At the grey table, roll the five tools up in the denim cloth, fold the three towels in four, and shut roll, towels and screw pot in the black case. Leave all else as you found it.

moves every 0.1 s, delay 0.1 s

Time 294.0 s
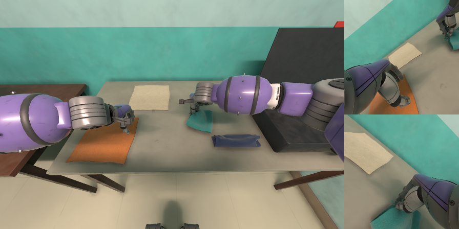C549 R530612355506600501501499600000t515536625i522551626m502549626r488547622e588542291 L456600320500600501500501400050t515485624i521421625m504421625r487420622e387542264 E500549

R513489500500503500500
R513489500500502500500
R513490500500502500500e509491495
R513491499500502500500
R514492499500503500500
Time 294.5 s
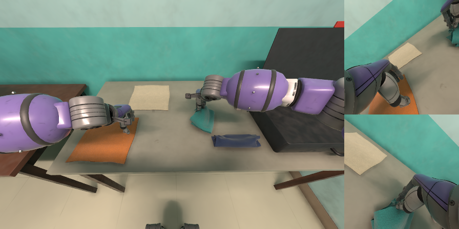C549 R537606355506600501506499600000t515536625i522551626m502549626r488547622e593538288 L456600320500600501500501400050t515485624i521421625m504421625r487420622e387542264 E500549

R515493499
R515493499500502500500
R515494499500502500500
R516494499499502500500
R517495498499502500500
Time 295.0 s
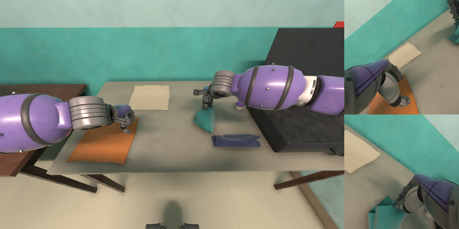C549 R545603355506600501510498599000t515536625i522551626m502549626r488547622e598536285 L456600320500600501500501400050t515485624i521421625m504421625r487420622e387542264 E500549

R518495498500503500500
R514496499
R507498500
R502500500
hold
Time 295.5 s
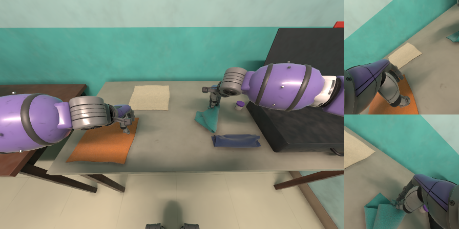C549 R552600354506600500513499599000t515536625i522551626m502549626r488547622e602535281 L456600320500600501500501400050t515485624i521421625m504421625r487420622e387542264 E500549

hold
hold
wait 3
R499493499e500493501 L497500499500507500500
R497487498500499500500 L494500498500515500500
R497484497500498500500 L493500498500517500500
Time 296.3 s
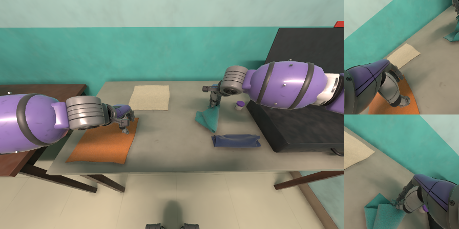C549 R552598353506600500513499599000t515536625i522551626m502549626r488547622e602534281 L455600320500600501493501400050t515485624i521421625m504421625r487420622e386541263 E500549

R497483496 L493500498500518500500
R497484495500499500500 L494501498500518500500
R497484494500498500500 L494500498500518499500
R498485493 L494500498500517499500
R499484493500498500500 L493500498500517500500
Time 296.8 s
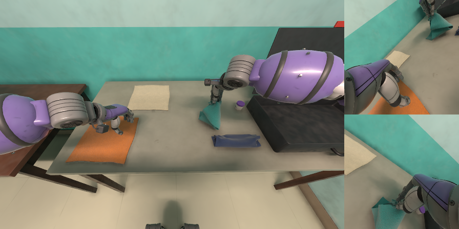C549 R550590351506600501510499599000t515536625i522551626m502549626r488547622e604530280 L452600319500600501460501408050t515485624i521421625m504421625r487420622e381538254 E500549

R499484492 L494500498500517500500
R499485491499499500500 L495500498500517500500
R499484491499499500500 L495500498500517500500
R500483490500498500500 L495500498500518500500
R500484489500498500500e505490493 L495500498500518500500e499495499
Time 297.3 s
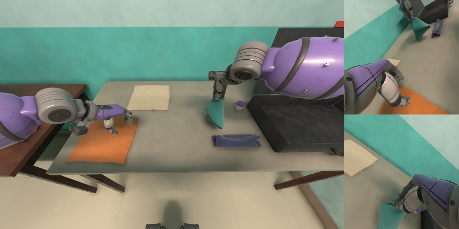C549 R550581346506600501507499600000t515536625i522551626m502549626r488547622e607527277 L449600318501600501433501426050t515485624i521421625m504421625r487420622e379536249 E500549

R501483487 L495500499500517500500
R500483485500499500500 L495500499500517500500
R500484483500498500500 L496501498499517500500
R502484481499498500500 L496500498500517500500
R502483479499498500500 L496500498500517500500
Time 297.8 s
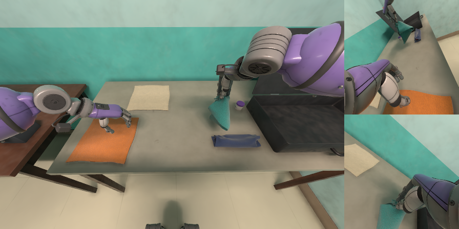C549 R550572338506600501504498600000t515536625i522551626m502549626r488547622e610523273 L447600317501600500413501451050t515485624i521421625m504421625r487420622e380535250 E500549

R502483477 L496500498500517501500
R502483475500499500500 L497500498500517500500
R502484474500498500500 L497500498500517500500
R503483473 L497500498500517500500
R503483472499499500500e508492483 L497500499500517500500e502503505
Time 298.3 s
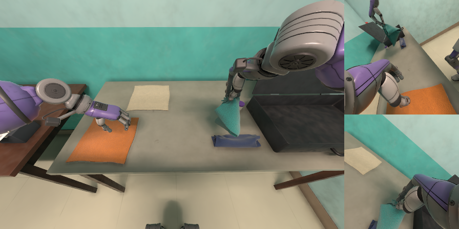C549 R551563325506600502501498600000t515536625i522551626m502548626r488547622e615521265 L445600316501600500402501482050t515485624i521421625m504421625r487420622e381537253 E500549

R503484473499498500500 L497500499500516500500e504499510
R502490483 L498500499500510500500
hold
hold
R500500500
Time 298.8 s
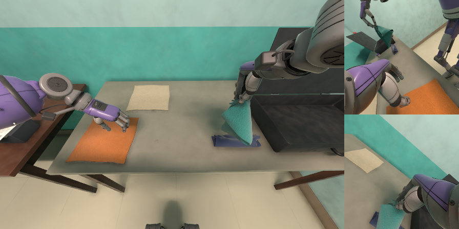C549 R552557315506600501500499600000t515536625i522551626m502548626r488547622e618518259 L444599315502600500400502500050t515485624i521421625m504421625r487420622e382536257 E500549

hold
hold
hold
hold
hold
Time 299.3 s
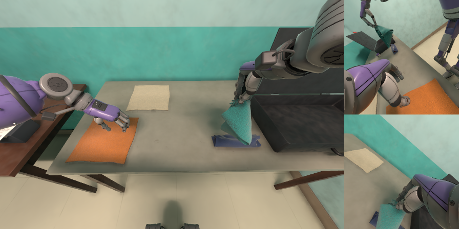C549 R552557315506600501500499600000t515536625i522551626m502548626r488547622e619518258 L444599315502600500400502500050t515485624i521421625m504421625r487420622e382536257 E500549

hold
hold
hold
hold
hold
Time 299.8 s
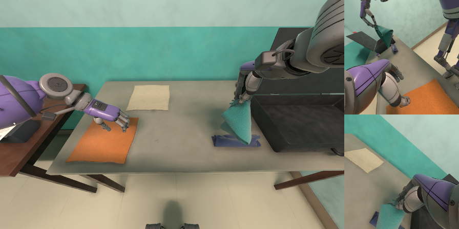C549 R552557315506600501500499600000t515536625i522551626m502548626r488547622e619518259 L444599315502600500400502500050t515485624i521421625m504421625r487420622e382536257 E500549

hold
hold
hold
hold
hold
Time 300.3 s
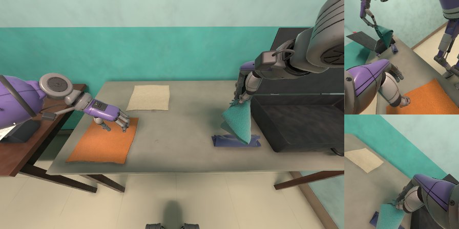C549 R552557315506600501500499600000t515536625i522551626m502548626r488547622e619518259 L444599315502600500400502500050t515485624i521421625m504421625r487420622e382536257 E500549

hold
hold
hold
hold
hold
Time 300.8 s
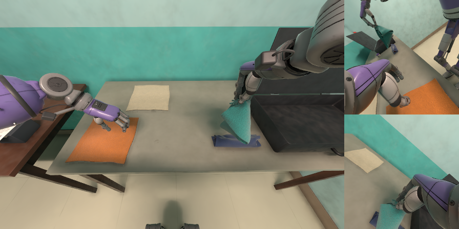C549 R552557315506600501500499600000t515536625i522551626m502548626r488547622e619518259 L444599315502600500400502500050t515485624i521421625m504421625r487420622e382536257 E500549

hold
hold
hold
R497500501
R482502507
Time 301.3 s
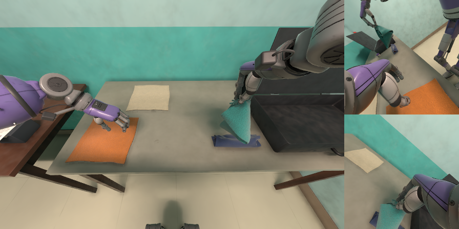C549 R552557315506600501500499600000t515536625i522551626m502548626r488547622e619518259 L444599315502600500400502500050t515485624i521421625m504421625r487420622e382536257 E500549

R466504513500500501500
R459506515
R460507514500500501500e472493535
R462507513e470493532
R463506512501500502500e470496529
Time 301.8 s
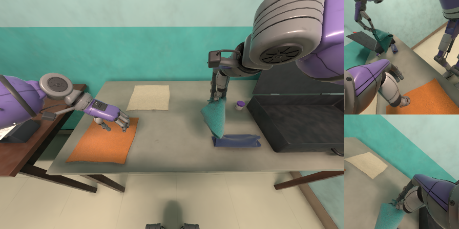C549 R534560322504600500500500600000t515536625i522551626m502548626r488547622e607515275 L444599315502600500400502500050t515485624i521421625m504421625r487420622e382536257 E500549

R463508512e470499526
R464508511500500502500e471500523
R466508510
R468507509501500502500
R468508507
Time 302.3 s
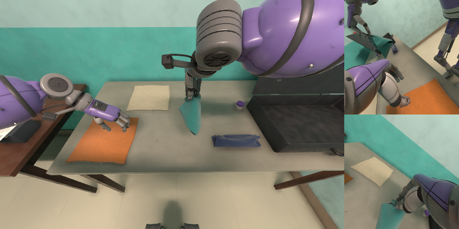C549 R515564328502600500500500600000t515536625i522551626m502548626r488547622e590514289 L444600315502600500400502500050t515485624i521421625m504421625r487420622e382537257 E500549

R469509506
R469509505500500501500
R470509505e473501511
R470510504
R468510504
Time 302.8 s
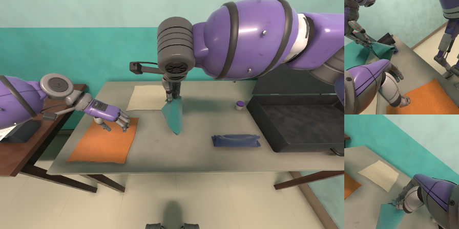C549 R498569331500600501500499600000t515536625i522551626m502548626r488547622e575517297 L444600315502600500400502500050t515485624i521421625m504421625r487420622e382537257 E500549

R469512503
R474511503
R480511502
R486511501
R495511501501500501500
